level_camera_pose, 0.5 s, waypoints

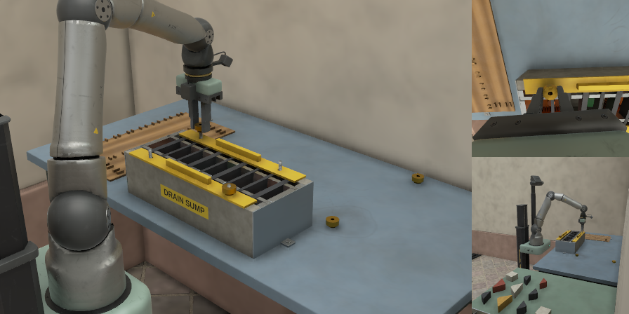R -97 635 1563, -1 100 -1, 74 0 -68, 27. Base. Camera 777, -1 42 91, 100 2 0
R476659641499600499574500432027 B500500500

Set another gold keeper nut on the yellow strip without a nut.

R476660641500600500574500433000
